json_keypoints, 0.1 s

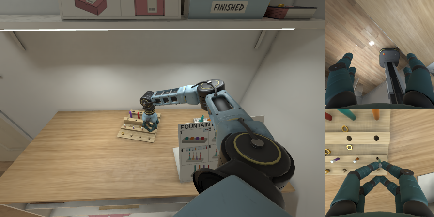R 515 -370 79, 0 0 -100, -83 -55 0, 1, tips 18 -8 131, 19 9 131, -19 6 130, -19 -5 130. L 509 214 386, 0 0 -100, 0 -100 0, 112, tips 19 66 131, 19 -66 131, -19 -66 131, -19 66 131. Base. Head -46 41. Camera 114 -61 681, 52 -54 -66, -72 -70 0
{"right": {"points": [514.3, -370.1, 199.3, 523.6, -364.5, 79.3, 506.0, -376.1, 79.3], "thumb": [18.5, -7.9, 130.6], "index": [18.6, 9.3, 131.2], "middle": [-18.6, 5.5, 129.9], "ring": [-18.6, -5.1, 130.1]}, "left": {"points": [509.6, 213.9, 506.2, 509.3, 148.1, 386.2, 509.3, 279.8, 386.2], "thumb": [18.6, 66.1, 131.0], "index": [18.6, -66.1, 131.0], "middle": [-18.6, -66.1, 131.0], "ring": [-18.6, 66.1, 131.0]}, "base": [0.0, 0.0, 0.000], "head": [-0.799, 0.721]}

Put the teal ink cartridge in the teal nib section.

{"right": {"points": [488.3, -409.3, 228.3, 496.6, -403.8, 108.3, 479.9, -414.8, 108.3], "thumb": [18.5, 5.7, 124.1], "index": [18.6, -12.6, 119.7], "middle": [-18.6, -12.1, 119.9], "ring": [-18.6, 13.1, 119.8]}, "left": {"points": [509.1, 213.5, 506.5, 508.8, 147.8, 386.4, 508.8, 279.5, 386.6]}, "base": [0.0, 0.1, 0.000], "head": [-0.797, 0.721]}
